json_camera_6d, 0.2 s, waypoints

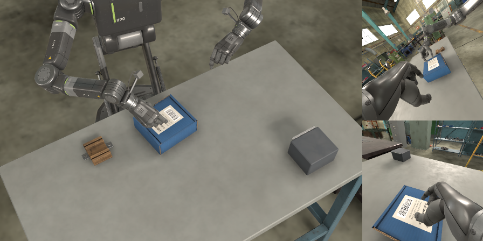R -78 -16 1890, 43 19 88, 65 62 -45, 24, tips 15 20 124, 15 75 126, 6 43 74, -10 40 66, -21 39 59. L 140 -225 1942, -27 75 61, 62 -35 70, 32, tips 15 -14 124, 15 -79 125, 6 -43 74, -10 -41 66, -22 -39 59. Base. Camera 1634, -1 -58 -81
{"right": {"position": [-0.078, -0.016, 1.890], "rotation": [0.626, -0.766, -0.147, 0.648, 0.616, -0.449], "gripper": 0.024, "thumb": [0.015, 0.020, 0.124], "index": [0.015, 0.075, 0.126], "middle": [0.006, 0.043, 0.074], "ring": [-0.010, 0.040, 0.066], "little": [-0.021, 0.039, 0.059]}, "left": {"position": [0.140, -0.225, 1.942], "rotation": [-0.735, -0.569, 0.369, 0.622, -0.346, 0.702], "gripper": 0.032, "thumb": [0.015, -0.014, 0.124], "index": [0.015, -0.079, 0.125], "middle": [0.006, -0.043, 0.074], "ring": [-0.010, -0.041, 0.066], "little": [-0.022, -0.039, 0.059]}, "base": [0.000, 0.000, 0.000]}

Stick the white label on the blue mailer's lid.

{"right": {"position": [-0.112, -0.014, 1.858], "rotation": [0.626, -0.766, -0.147, 0.648, 0.615, -0.449], "gripper": 0.032, "thumb": [0.015, 0.014, 0.124], "index": [0.014, 0.080, 0.125], "middle": [0.006, 0.043, 0.075], "ring": [-0.010, 0.040, 0.066], "little": [-0.021, 0.039, 0.059]}, "left": {"position": [0.140, -0.225, 1.942], "rotation": [-0.735, -0.569, 0.370, 0.622, -0.346, 0.702], "gripper": 0.032, "thumb": [0.015, -0.014, 0.124], "index": [0.015, -0.079, 0.125], "middle": [0.006, -0.043, 0.074], "ring": [-0.010, -0.041, 0.066], "little": [-0.021, -0.040, 0.059]}, "base": [0.000, 0.000, 0.000]}
